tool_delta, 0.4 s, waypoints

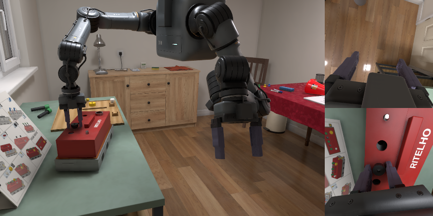R -354 369 929, 0 100 0, 94 0 34, 35. L 187 284 533, 5 90 -44, -95 -9 -29, 94. Base. Camera 511, 0 31 95, 100 -1 0

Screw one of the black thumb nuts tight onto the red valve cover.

R500500500500500404500 L500500500 B500500500
